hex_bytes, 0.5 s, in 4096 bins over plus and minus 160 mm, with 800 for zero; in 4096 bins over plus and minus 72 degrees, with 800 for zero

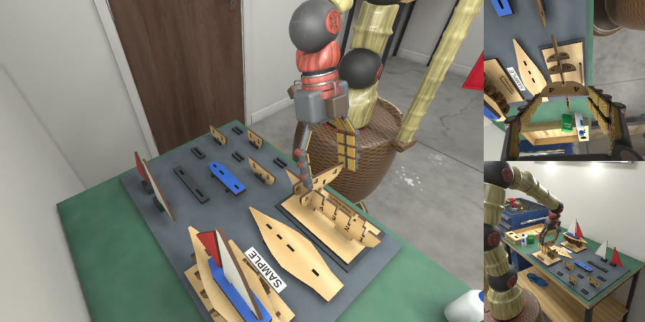R 167 400 382, 19 93 -33, 87 0 50, 98. Base. Camera 1361, -2 69 73, 100 4 0

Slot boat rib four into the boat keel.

7927EE8C07C680375E548800800800
